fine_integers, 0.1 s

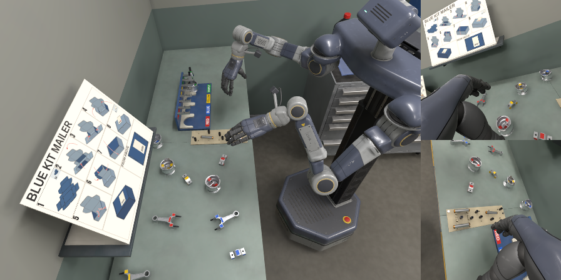R 421 -367 242, -23 -11 -97, 87 41 -26, 96, tips 15 -12 123, 21 106 124, 4 106 125, -13 107 122, -28 104 102. L 547 -32 286, 31 -32 -90, -95 -1 -33, 96, tips 15 12 123, 21 -106 124, 4 -106 125, -13 -107 122, -28 -104 102. Base. Camera 813 586 1074, -14 -62 -77, -94 33 -9
42144,-36674,24171,-16008,-25163,3306,9600,1494,-1204,12306,2111,10565,12424,395,10633,12532,-1254,10669,12163,-2815,10436,10223,54725,-3176,28603,-21051,22094,-7165,9600,1506,1199,12309,2109,-10566,12424,401,-10620,12530,-1253,-10690,12154,-2813,-10437,10222,0,0,0

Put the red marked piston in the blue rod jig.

42148,-36680,24171,-16009,-25163,3310,9600,1492,-1200,12307,2113,10562,12425,393,10631,12533,-1256,10666,12164,-2816,10434,10224,54049,-2219,25178,-21548,22303,-5854,9600,1506,1199,12309,2109,-10566,12424,401,-10619,12530,-1253,-10690,12154,-2814,-10437,10222,0,1,0
